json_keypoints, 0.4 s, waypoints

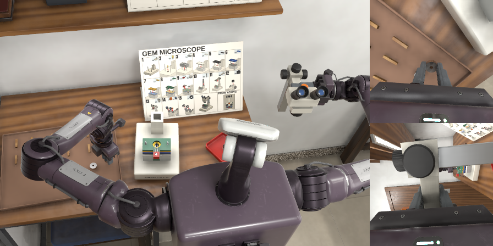R 483 -347 346, 15 99 0, 0 0 -100, 30. L 486 309 56, 1 0 -100, -83 -56 -1, 23. Base. Camera -357 224 1404, 58 -14 -81, -17 -98 4
{"right": {"points": [464.9, -465.7, 346.4, 483.0, -347.0, 370.8, 483.0, -347.2, 321.0]}, "left": {"points": [484.7, 309.4, 176.1, 467.8, 297.2, 55.9, 503.6, 321.2, 56.2]}, "base": [0.0, 0.0, 0.000]}

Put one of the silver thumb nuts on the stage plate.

{"right": {"points": [464.2, -466.0, 349.1, 482.5, -347.3, 358.9, 482.4, -347.4, 338.9]}, "left": {"points": [481.0, 241.2, 271.3, 476.2, 231.9, 151.4, 486.4, 249.0, 151.3]}, "base": [-0.1, 0.2, 0.000]}
